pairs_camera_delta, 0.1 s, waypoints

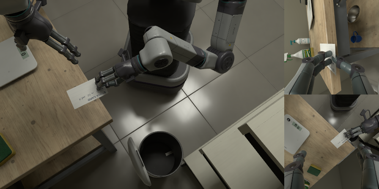R -248 -115 617, 0 35 94, 98 19 -7, 126, tips 0 -75 146, 12 74 147, -12 74 147. L -145 -33 814, -84 40 36, 46 19 87, 0, tips 0 9 144, 12 -6 146, -12 -6 146. Camera 1654, 0 -35 -94

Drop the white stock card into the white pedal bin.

R: position x=+0 y=+0 z=+0 rotation rx=+0.0 ry=-0.1 rz=+0.0 | L: position x=+0 y=-7 z=-19 rotation rx=+0.2 ry=+0.6 rz=-0.3 thumb thumb_x=+0 thumb_y=-25 thumb_z=-16 index index_x=+0 index_y=+25 index_z=-14 middle middle_x=+0 middle_y=+24 middle_z=-14
